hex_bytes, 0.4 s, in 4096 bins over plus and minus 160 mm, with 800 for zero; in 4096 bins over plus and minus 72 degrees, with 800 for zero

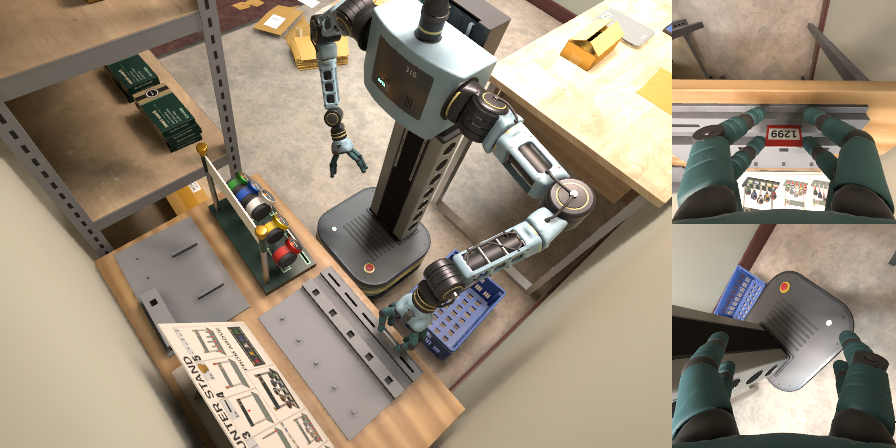R 170 1318 1067, 34 79 -51, -89 45 11, 112, tips 19 -66 131, 19 66 131, -19 66 131, -19 -66 131. L 232 989 311, -29 93 -24, 63 0 -77, 38, tips 19 28 131, 19 -27 131, -19 -29 131, -19 29 132. Base. Camera 1880, 8 85 52, 100 -9 0

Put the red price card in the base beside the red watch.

80080080080080080000080080080080080080080080080080080080072E74E635800800800A788008008008008008008008107FD8007EF7F6800800800
